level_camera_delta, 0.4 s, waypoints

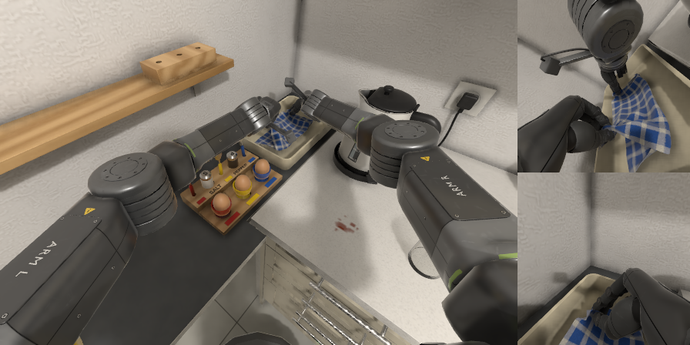R 133 475 761, -39 80 46, 53 -22 82, 0, tips 16 32 124, 23 45 124, 7 45 124, -10 43 56, -22 42 51. L 27 446 632, -11 88 47, -49 36 -79, 0, tips 20 -45 125, 24 -58 125, 7 -44 124, -10 -43 56, -22 -42 51. Base. Head -11 46. Camera 520, 0 73 68, 100 0 0

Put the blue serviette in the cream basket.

R502503497500500500500t501517495i498493496m498494496r500500500l500500500 L501503497500500500501t498478491i499509497m498507495r500500500l501501501 B500500500 E500501
